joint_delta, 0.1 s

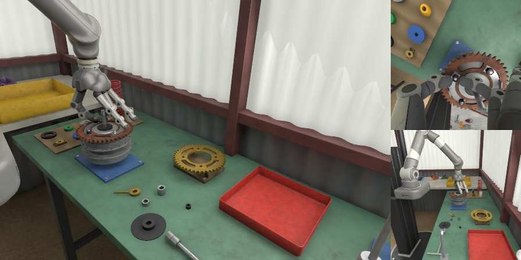R joints -79 28 -56 125 21 51 40, 426 223 883, 0 0 -100, 61 -80 0, 13, tips 0 -19 158, 30 124 158, 0 17 160, -30 120 161. Torso joints 704. Base. Camera 140 -581 1243, 61 66 -44, 75 -66 5

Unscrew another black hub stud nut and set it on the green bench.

R501500501499499499497501t500499499i500501499m500499500r500505496 B500500500
